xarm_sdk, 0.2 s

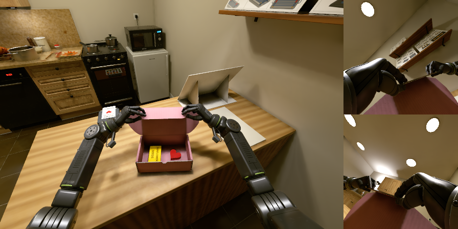R 610 -94 1055, 36 88 -32, 24 24 94, 0, tips 9 32 104, 19 42 104, 6 48 107, -8 36 47, -18 35 43. L 611 86 1055, 35 -88 -32, -24 25 -94, 0, tips 8 -31 103, 19 -41 105, 6 -46 106, -9 -36 47, -18 -35 43. Base. Head -4 39. Camera 137 -7 1437, 78 -5 -63, -7 -100 0
right.set_servo_cartesian([609.7, -94.4, 1054.6, 108.6, -7.1, 155.6])
right.set_gripper_position(0)
right.move_thumb(9.3, 32.1, 103.9)
right.move_index(19.3, 41.9, 104.1)
right.move_middle(5.7, 47.5, 107.0)
right.move_ring(-8.4, 36.0, 46.8)
right.move_little(-18.1, 34.6, 43.1)
left.set_servo_cartesian([611.1, 86.3, 1054.9, -109.0, -7.2, -155.8])
left.set_gripper_position(0)
left.move_thumb(8.2, -31.1, 103.3)
left.move_index(19.3, -40.7, 105.1)
left.move_middle(6.1, -46.3, 105.6)
left.move_ring(-8.9, -35.9, 47.2)
left.move_little(-18.4, -34.7, 42.5)
base.move(0.0, 0.0, 0.0)
head.move(-3.8, 39.0)

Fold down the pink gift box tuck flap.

right.set_servo_cartesian([610.6, -93.1, 1049.5, 109.7, -7.6, 155.6])
right.move_thumb(9.1, 33.6, 103.3)
right.move_middle(5.4, 46.2, 106.6)
right.move_ring(-8.9, 35.5, 47.2)
right.move_little(-17.5, 33.8, 44.0)
left.set_servo_cartesian([611.5, 86.9, 1051.1, -109.8, -7.5, -155.7])
left.move_thumb(8.0, -32.6, 102.8)
left.move_index(18.1, -40.3, 104.6)
left.move_middle(5.3, -44.9, 104.6)
left.move_ring(-9.1, -36.1, 47.2)
left.move_little(-17.9, -33.9, 43.2)
base.move(0.0, 0.1, 0.0)
